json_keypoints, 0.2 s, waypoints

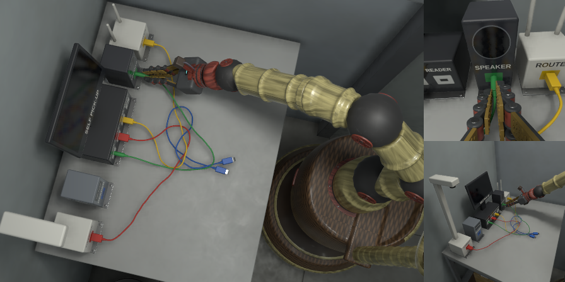R 711 -83 52, 82 9 -57, 11 -99 -1, 6. Camera 393 317 1491, 6 -19 -98, -94 -33 0
{"arm": {"points": [613.1, -94.6, 120.6, 709.7, -70.5, 52.4, 712.6, -96.3, 52.3]}}

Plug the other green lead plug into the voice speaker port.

{"arm": {"points": [621.6, -93.6, 121.0, 718.5, -68.6, 53.5, 721.6, -96.1, 53.3]}}
